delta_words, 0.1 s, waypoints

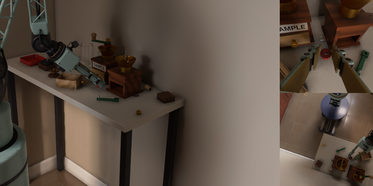R -164 727 1755, 69 65 32, 42 0 -91, 35. Camera 778, 2 41 91, 100 -5 0

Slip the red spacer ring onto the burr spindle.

R left 7 up 48 near 3 tipaway 0 close 12
